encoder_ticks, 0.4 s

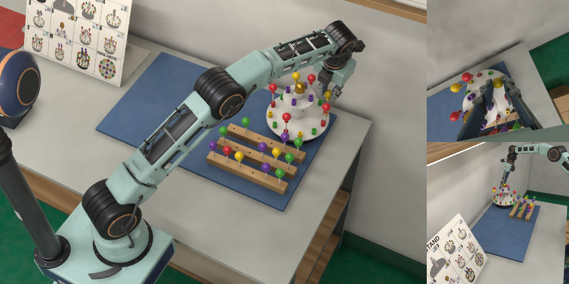R joints 27 53 2 48 11 68 -18, 691 -262 165, 25 10 -96, -17 -98 -14, 24. Torso joints 305. Base. Camera -441 -613 1421, 51 35 -78, 50 -87 -6
2354,2651,2070,2598,2169,2825,1841,24,305,0,0,2048

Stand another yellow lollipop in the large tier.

2348,2678,2066,2561,2164,2848,1850,19,305,0,0,2048
